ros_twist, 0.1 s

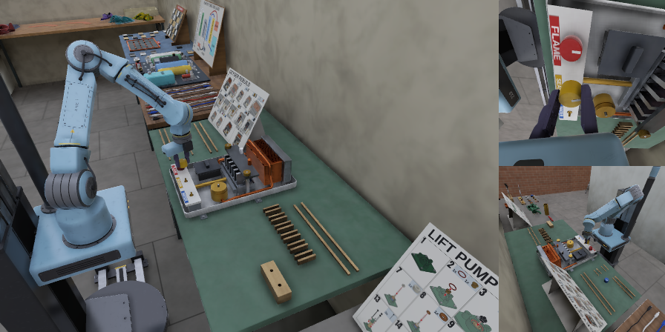R 429 123 114, 0 0 -100, 95 32 0, 31. Base. Camera 284 -904 772, 30 77 -57, 92 -38 -3

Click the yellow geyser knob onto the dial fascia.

twist: {linear: {x: -0.020, y: -0.132, z: -0.019}, angular: {x: -0.02, y: -0.03, z: -0.91}}
gripper: {position: 0.000}
cmd_vel: {linear: {x: 0.000, y: 0.000}, angular: {z: 0.00}}
